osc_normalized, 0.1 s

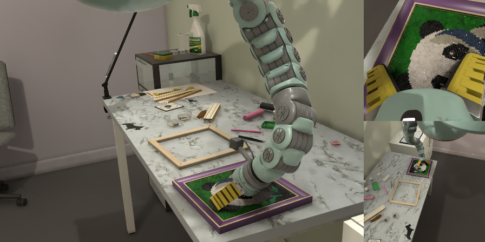R 182 -50 20, -52 52 -67, 71 70 0, 87. Camera 19 -885 503, 7 94 -33, 99 -10 -7

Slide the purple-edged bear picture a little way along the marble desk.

[-0.014, -0.012, 0.000, 0.000, 0.000, 0.000, -1.00]
